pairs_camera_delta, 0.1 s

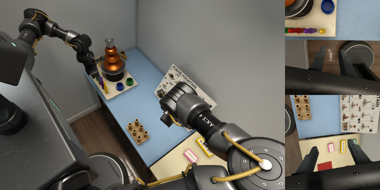R 134 93 714, 13 26 96, 67 -73 10, 68. L -294 -113 1083, 12 48 87, 40 78 -48, 31. Base. Camera 1867, 4 -55 -83

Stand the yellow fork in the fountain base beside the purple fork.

R: position x=+0 y=+0 z=+0 | L: position x=-1 y=+2 z=-9 rotation rx=-0.2 ry=-0.2 rz=+0.1 | base forward=+0 left=+0 turn_left=+0.0
